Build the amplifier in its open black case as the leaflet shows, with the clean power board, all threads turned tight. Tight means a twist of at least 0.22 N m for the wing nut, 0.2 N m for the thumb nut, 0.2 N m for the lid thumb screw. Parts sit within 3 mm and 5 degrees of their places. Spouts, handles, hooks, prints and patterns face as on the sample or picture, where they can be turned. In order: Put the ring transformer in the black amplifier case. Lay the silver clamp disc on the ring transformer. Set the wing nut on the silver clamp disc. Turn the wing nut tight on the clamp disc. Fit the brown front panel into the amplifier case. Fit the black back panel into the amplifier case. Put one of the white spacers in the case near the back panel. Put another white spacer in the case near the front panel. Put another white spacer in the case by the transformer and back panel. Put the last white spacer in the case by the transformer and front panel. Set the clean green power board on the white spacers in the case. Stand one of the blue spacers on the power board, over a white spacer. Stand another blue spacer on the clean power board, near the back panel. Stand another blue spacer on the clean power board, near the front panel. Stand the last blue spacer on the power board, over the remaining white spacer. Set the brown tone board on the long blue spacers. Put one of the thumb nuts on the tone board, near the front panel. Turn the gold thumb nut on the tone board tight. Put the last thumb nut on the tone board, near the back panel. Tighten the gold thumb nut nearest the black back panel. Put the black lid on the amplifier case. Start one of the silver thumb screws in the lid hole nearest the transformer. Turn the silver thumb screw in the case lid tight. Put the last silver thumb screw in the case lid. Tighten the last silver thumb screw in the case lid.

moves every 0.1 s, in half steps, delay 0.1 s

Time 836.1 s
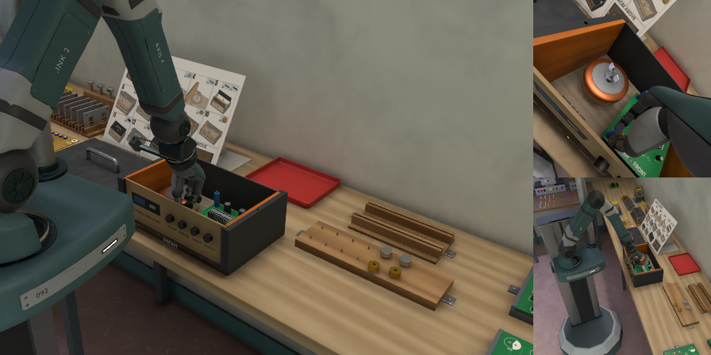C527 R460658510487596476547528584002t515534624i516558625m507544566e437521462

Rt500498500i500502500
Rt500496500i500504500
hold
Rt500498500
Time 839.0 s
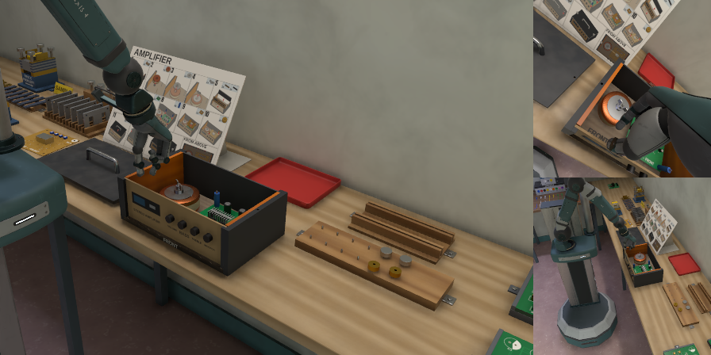C527 R436638521481596480568528568008t515530624i516563625m506544574e391511470

B443503460
B451502467
B460501474
R501500499 B470501481
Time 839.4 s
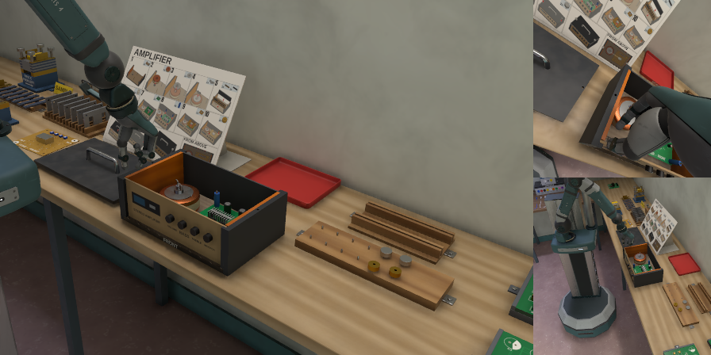C527 R428638527479596482575528561008t515530624i516563625m506544574e377511481

B482501487
R500500500 B492501495
B493501502
B485501506
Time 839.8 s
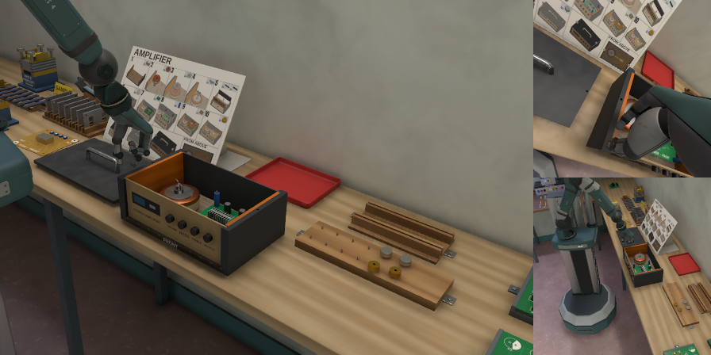C527 R426638529478596483576528559008t515530624i516563625m506544574e374511485

B474500512
B463500517
B453500520
B446499522
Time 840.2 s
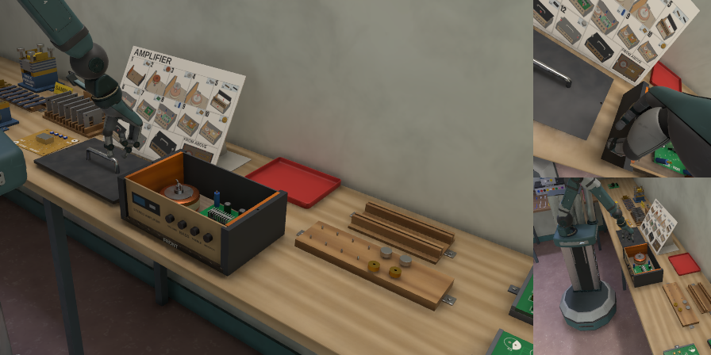C527 R414638544479596482574528562008t515530624i516563625m506544574e364511498

B440499526
B435499527
B432498528
B432498529
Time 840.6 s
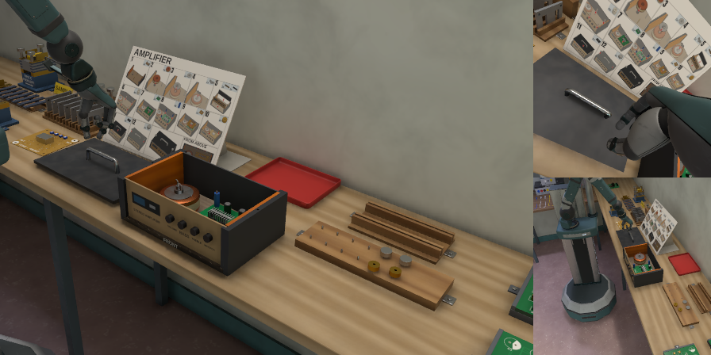C527 R390638570480596481569528567008t515530624i516563625m506544574e344511520

B433498527
B435498525
B439498524
B445499521
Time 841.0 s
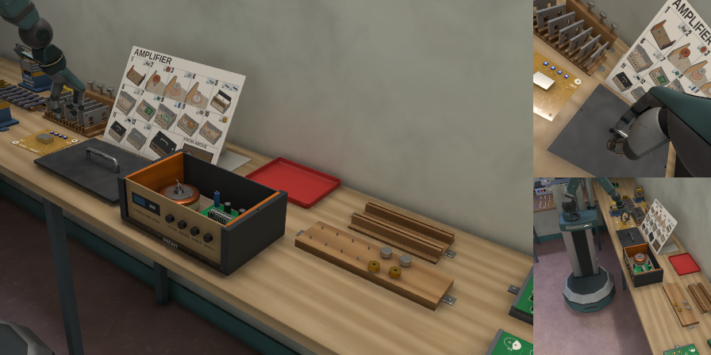C527 R364638595482596479564528572008t515530624i516563625m506544574e322511541

B452499517
B462499515
B472499511
B482499506
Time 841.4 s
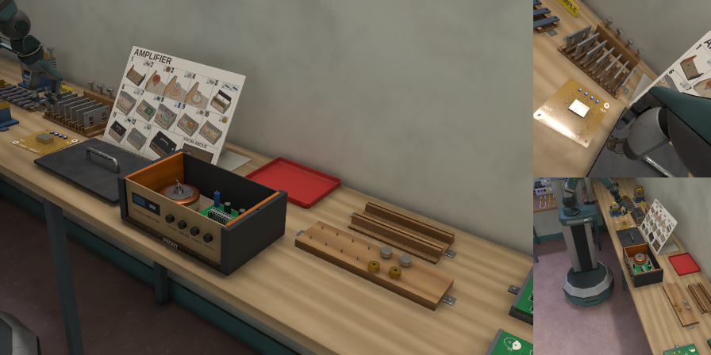C527 R347638609483596478560528575008t515530624i516563625m506544574e307511554

hold
hold
hold
R500500500t500499501i499503501m500500501 B499500501
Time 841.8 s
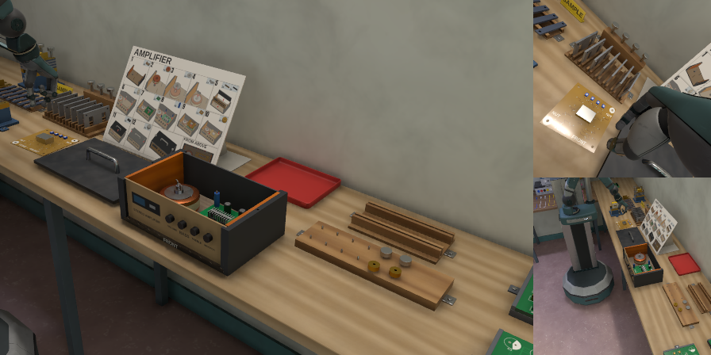C527 R346638610483596478560528575008t515530624i516563625m506544574e306511555

Rt500490502i500513502m500500511
Rt500476502i501526502m498514535
Rt500465499i504536499m497537547
Rt500467497i505531497m498558539
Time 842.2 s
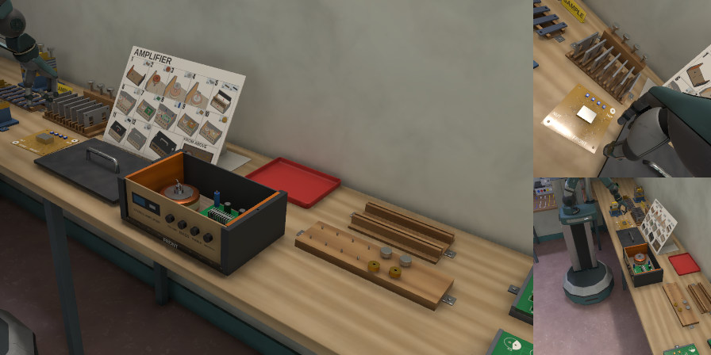C527 R345638611483596478560528575046t515510627i516587628m504554607e305511555

Ri505519496m500545518
Rm501527503
Ri501503499m500513499
hold
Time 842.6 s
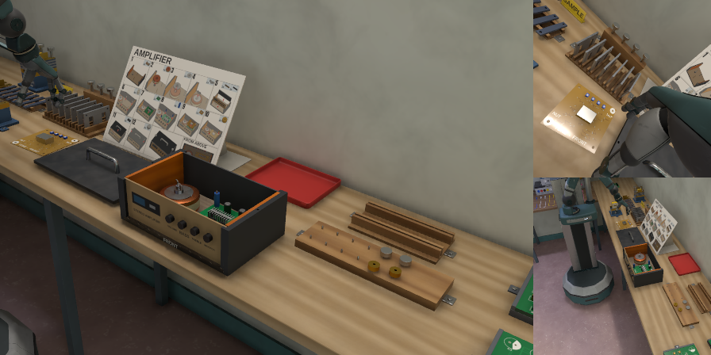C527 R345638611483596478560528575096t515489623i521603625m504601625e305511555

Rt500502501i500499500m500501500
R496506504503498497500t500515501i500488500m500488500
R491518511506496495500t500511501m500488500
R482536522512494492500t500512500m500488500
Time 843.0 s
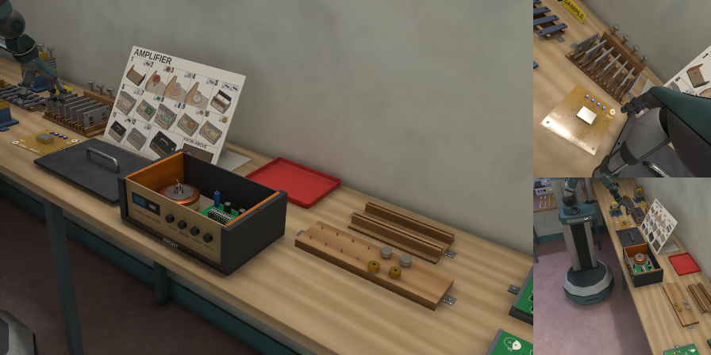C527 R345640612485597480559525577080t515499625i521593626m504596625e306512556

R475552534519492488500t500509499i500491499m500488500
R470558539522490485500t500511500i500487500m500488500
R469558537522488485500t500512500i500487500m500488500
R475548532519490488500t500512500i500493500m500490500
